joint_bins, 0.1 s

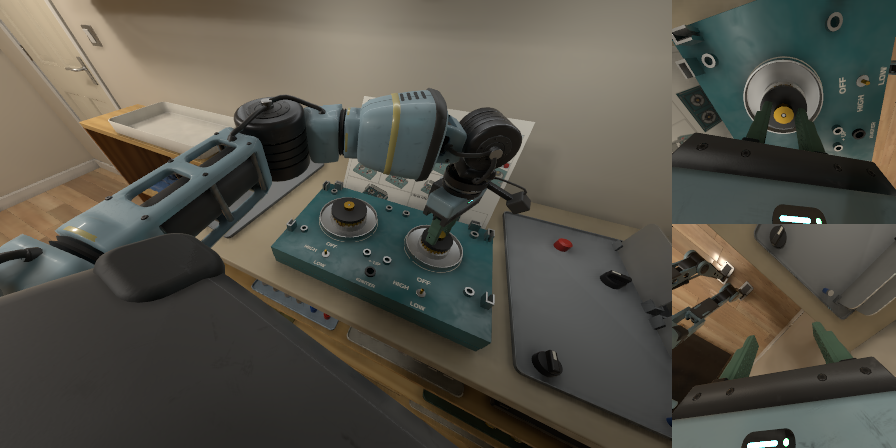R joints 121 71 -73 125 -72 108 -3, 366 -329 220, 0 1 -100, 87 -50 -1, 76. L joints 117 13 -91 77 -86 90 133, 548 38 114, 0 -1 -100, -94 35 0, 34. Torso joints 439. Base. Head 34 46. Camera 163 45 472, 58 38 -72, 55 -83 0

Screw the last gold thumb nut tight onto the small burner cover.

128 128 128 128 128 128 128 177 128 128 128 128 128 128 140 29 128 128 128 128 128 128
